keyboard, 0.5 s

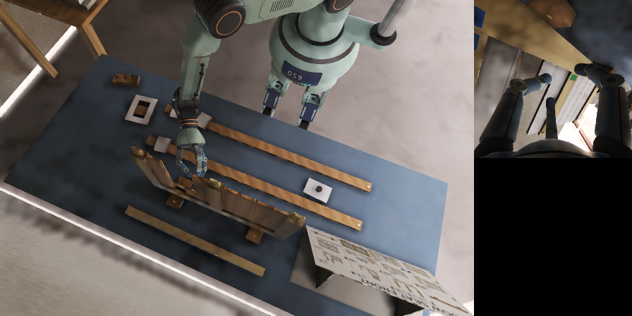R -117 925 326, 11 33 -94, 99 -7 9, 54, tips 0 -11 147, 40 24 147, -43 19 146. Base. Camera 1026, 3 92 38, 100 -3 0

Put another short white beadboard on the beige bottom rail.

> a11 f1 w28 i11 e15 l5 z20 thumb 0 -33 0 index -1 -1 0 middle 4 4 1
